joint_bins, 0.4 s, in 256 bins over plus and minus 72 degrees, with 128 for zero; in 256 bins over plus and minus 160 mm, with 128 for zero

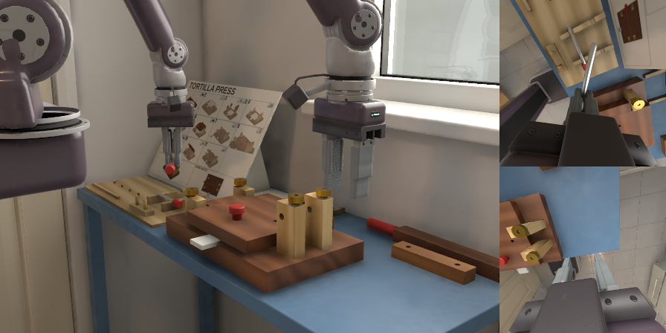R joints 21 26 29 87 0 38 -21, 448 -333 191, 0 1 -100, 0 -100 -1, 42. L joints -3 25 39 89 -1 27 60, 443 170 138, 1 1 -100, 83 -56 0, 9. Torso joints 762. Base. Camera -123 -876 409, 58 78 -24, 80 -59 -1

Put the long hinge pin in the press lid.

128 128 128 128 128 128 128 115 101 111 138 150 128 112 90 0 128 128 128 128
